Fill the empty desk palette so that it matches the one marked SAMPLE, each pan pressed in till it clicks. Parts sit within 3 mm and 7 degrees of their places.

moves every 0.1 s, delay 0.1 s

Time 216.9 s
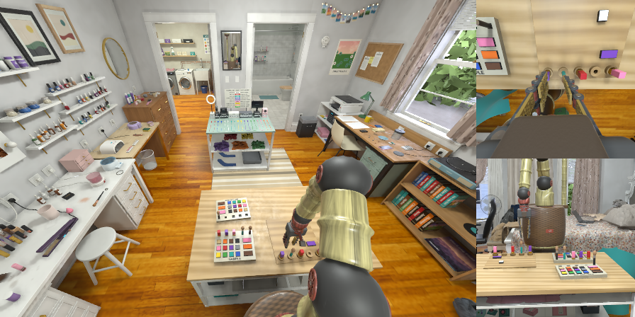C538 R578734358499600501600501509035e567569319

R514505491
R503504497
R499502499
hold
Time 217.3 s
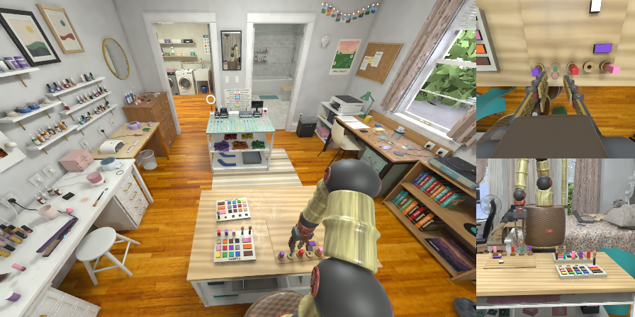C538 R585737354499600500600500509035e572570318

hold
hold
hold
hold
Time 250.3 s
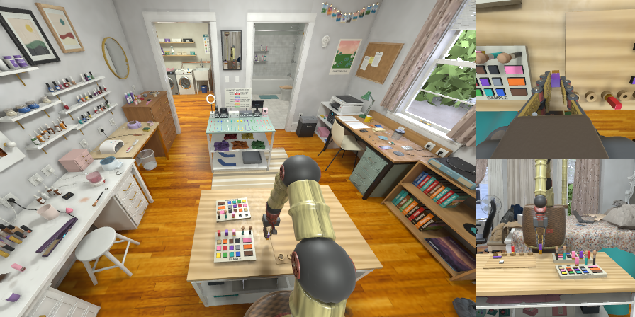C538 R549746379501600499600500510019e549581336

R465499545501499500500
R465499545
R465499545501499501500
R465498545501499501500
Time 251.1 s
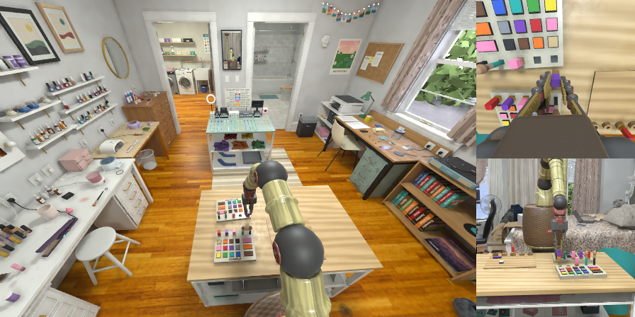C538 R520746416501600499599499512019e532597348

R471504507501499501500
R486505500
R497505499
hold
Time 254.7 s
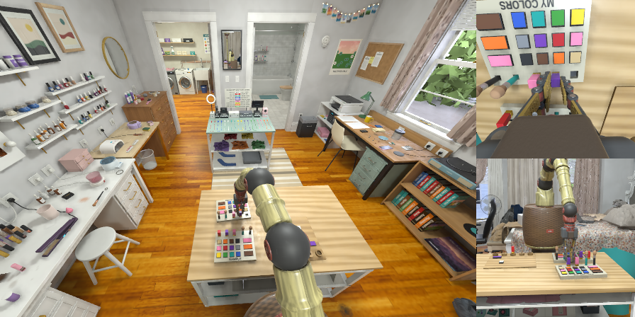C538 R508755422500600499599500513019e525609353

hold
R501500500501500500516
hold
hold
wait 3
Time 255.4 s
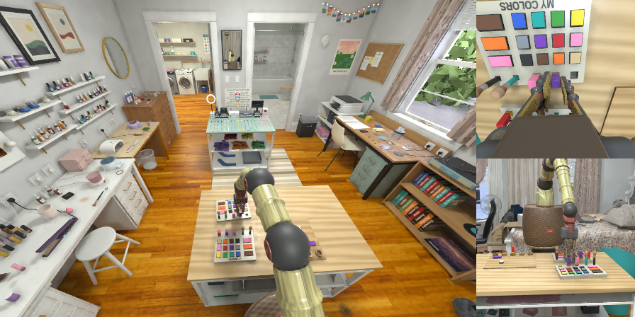C538 R508756422500600500599500513024e525609353

hold
hold
R501492498
R501482499
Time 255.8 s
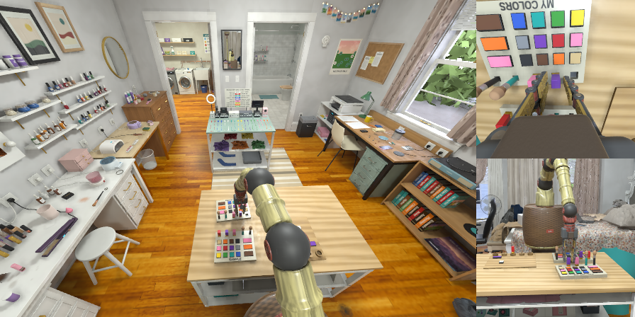C538 R508756421500600500599500513035e525609352

R502472500
R503467499
R511464492
R522462483
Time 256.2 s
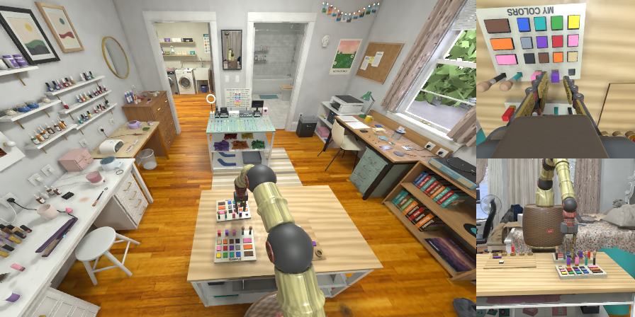C538 R509747421500600500599500513035e526602350

R535468474500501500500
R544480468
R548492464499501500500
R548497465
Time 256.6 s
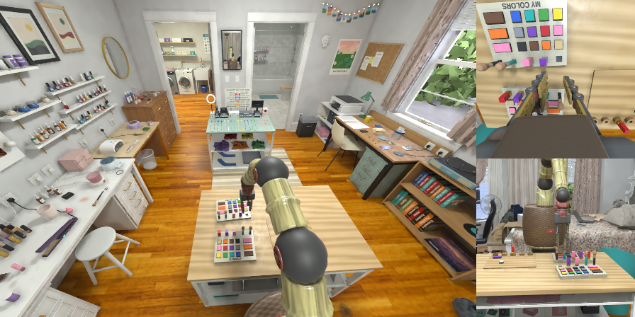C538 R518736414500600501599500512035e533587343

R548499465
R548499464
R548498464499501499500
R548498463
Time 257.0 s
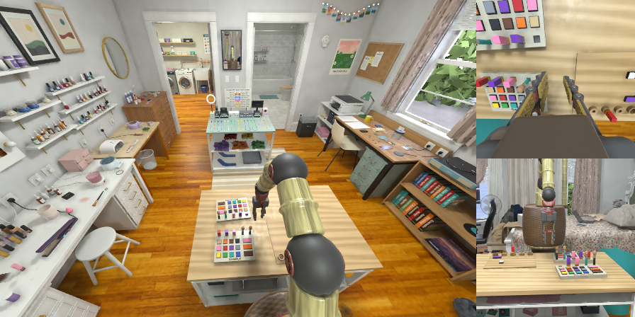C538 R540735399500600501599500512035e544580337

R548498464
R547499464499501500500
R547499464
R547499464
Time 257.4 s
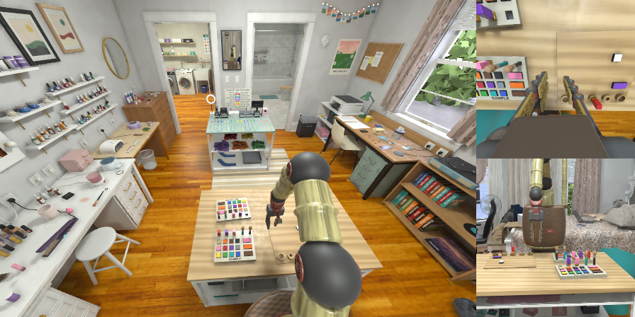C538 R559735385500600500599500511035e555575332

R547498464
R547498465500501499500
R547499463
R547498464
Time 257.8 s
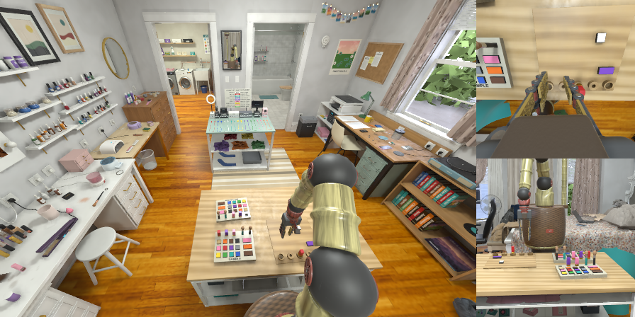C538 R578735370499600500600501510035e567572325

R543500467
R537502471
R526504480500501499500
R512505490
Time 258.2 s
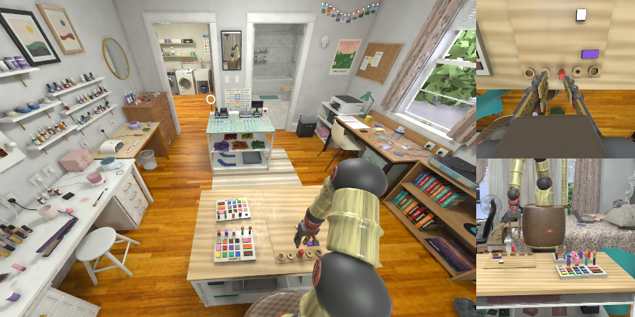C538 R596736358499600500600501509035e578571319

R503504497
hold
hold
hold
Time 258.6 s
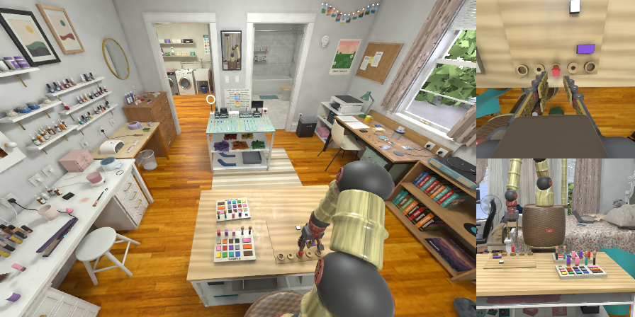C538 R599738355500600500600500508035e581573319

hold
hold
R499499499
R498499499
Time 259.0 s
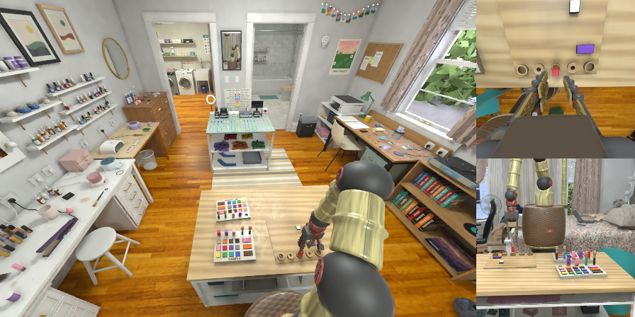C538 R599738355500600500600500509035e580572319

hold
hold
hold
R499506498
R499515498
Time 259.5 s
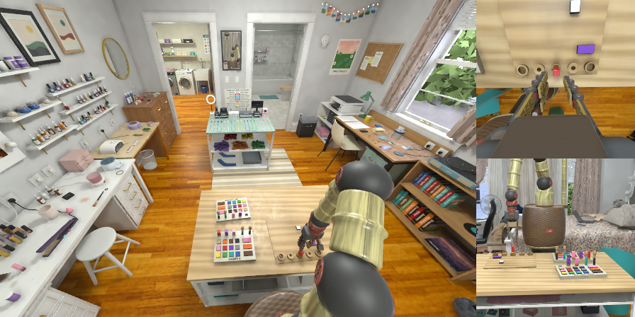C538 R599738355500600500600500509035e580573319

R499525498
R500528499
R499526498
R499520498
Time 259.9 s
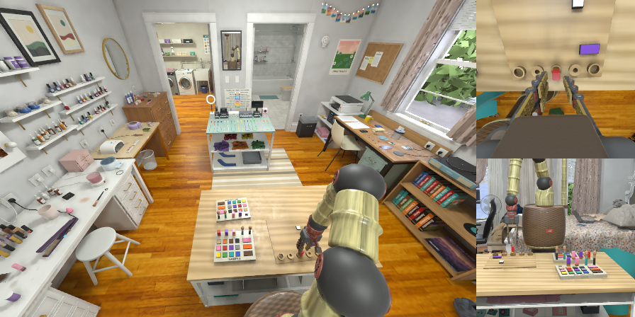C538 R599747355500600500600500509035e583580324

R499514498
R499510498
hold
R499501499
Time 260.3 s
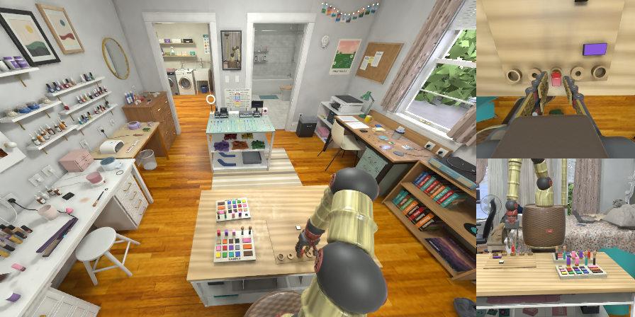C538 R599754355500600500600500509035e585586327

hold
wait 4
R500498499500500500475
hold
hold
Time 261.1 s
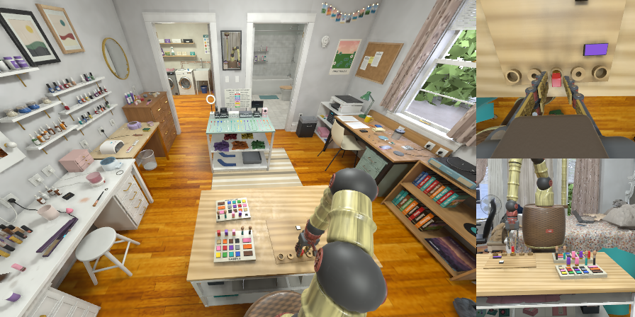C538 R599755355500600500600500509035e585586327

hold
hold
hold
hold
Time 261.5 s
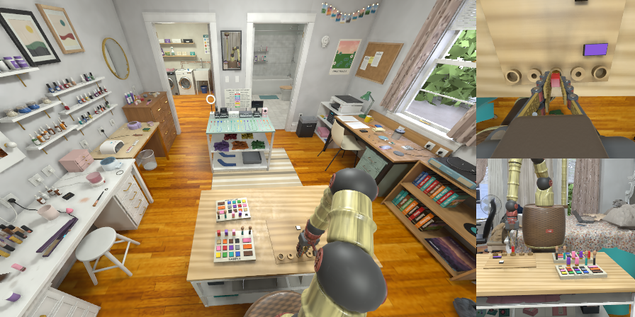C538 R599755355500600500600500509020e585586327

hold
hold
hold
R499494499
R499485499
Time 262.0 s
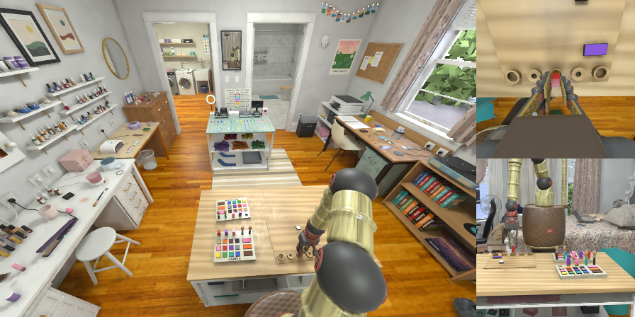C538 R599755355500600500600500509019e585586327

R496479502
R489477507
R478483517500499500500
R467489528
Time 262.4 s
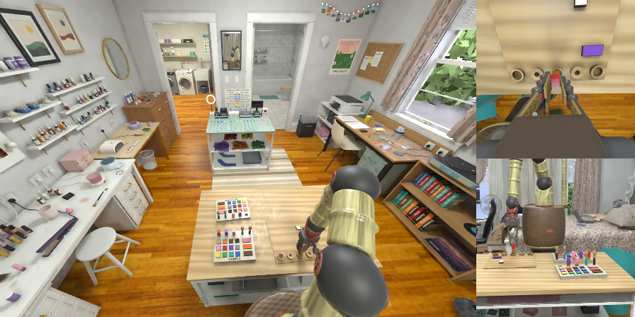C538 R597748356500600500600500508019e582581325

R460495534
R457497537
R457498536500499501500
R457498536
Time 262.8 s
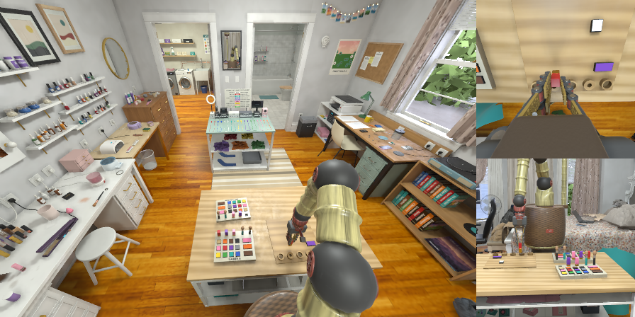C538 R583746369501600499600499509019e570580330

R457498535
R457498535
R457499536501499501500
R457499537
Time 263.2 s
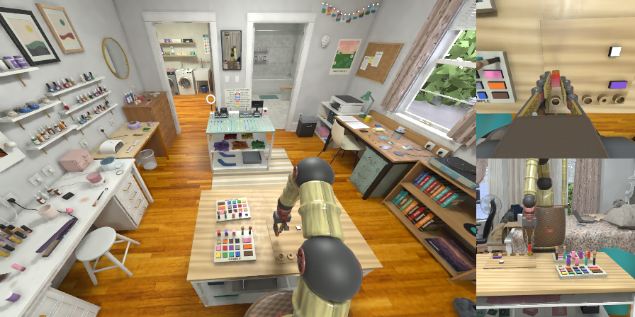C538 R568746382501600499599499510019e559584337

R457499536
R457498536501499500500
R457498536
R457498536
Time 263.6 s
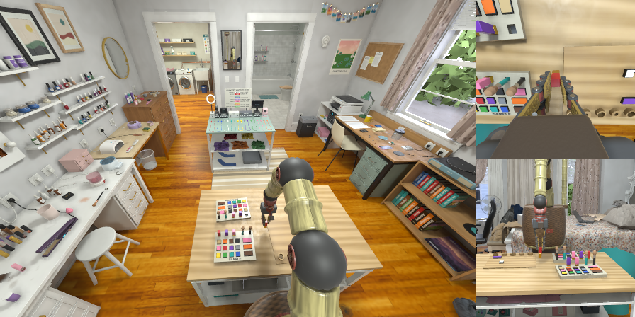C538 R548746399501600499599500512019e548588342

R457499536
R458499536501499501500
R461500533
R466501529
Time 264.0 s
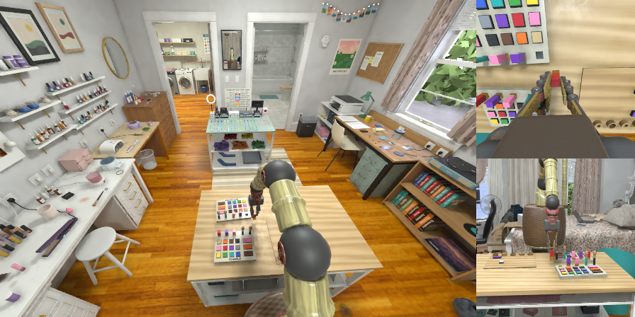C538 R533746412501600499599499512019e538596348

R476504520
R488506510
R498505502
hold
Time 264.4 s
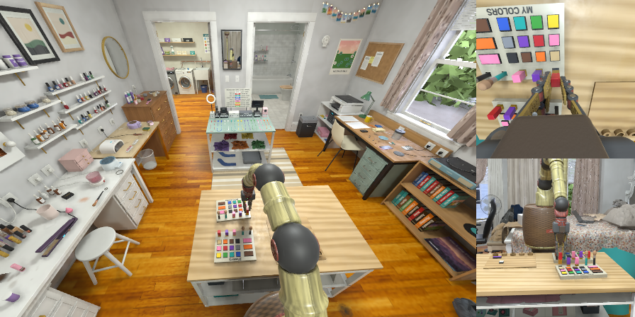C538 R521747422501600499599500513019e532602351

hold
hold
hold
hold
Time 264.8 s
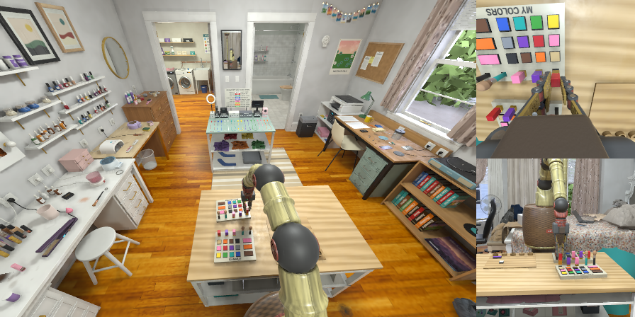C538 R520749423500600500599500513019e532603351

hold
hold
R501498499
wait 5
R500502499500499500500
R500507499
